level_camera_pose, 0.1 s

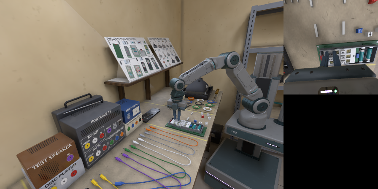R 186 439 731, 0 100 0, 82 0 -58, 14. Base. Camera 479, -3 33 94, 100 9 0
R547610433500600500582500442014 B500500500

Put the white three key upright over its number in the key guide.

R547610433500600500582500442019
